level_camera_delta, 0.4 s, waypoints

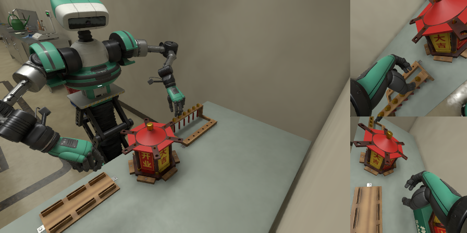R -279 453 399, 0 100 2, 97 -1 23, 28, tips 15 25 124, 24 68 125, 6 68 125, -10 40 66, -21 40 60. L -8 536 855, 1 100 0, -55 0 84, 37, tips 15 -21 124, 24 -73 125, 6 -72 125, -10 -40 66, -21 -39 60. Base. Camera 689, 0 55 83, 100 1 0

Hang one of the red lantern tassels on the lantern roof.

R499499501500500500501t500500500m500500500r500500500l500500500 L499531499500500500491t501495500i500503499m500501500r500500500l500500500 B500500500
